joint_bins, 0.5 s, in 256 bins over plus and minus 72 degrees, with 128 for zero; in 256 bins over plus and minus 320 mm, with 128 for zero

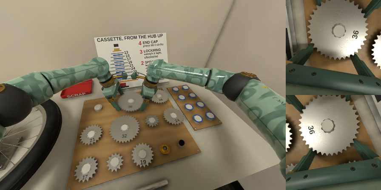R joints 93 32 -86 84 113 -84 -2, 602 -116 15, 8 30 -95, 97 -25 0, 108. L joints 104 4 -106 48 140 -83 -42, 633 3 18, -7 -28 -96, -97 26 -1, 107. Torso joints 210. Base. Head -14 43. Camera 205 -20 442, 71 -18 -68, -25 -97 0

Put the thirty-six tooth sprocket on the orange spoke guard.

134 128 129 130 134 122 133 246 134 130 130 132 131 122 133 247 128 128 128 128 128 128
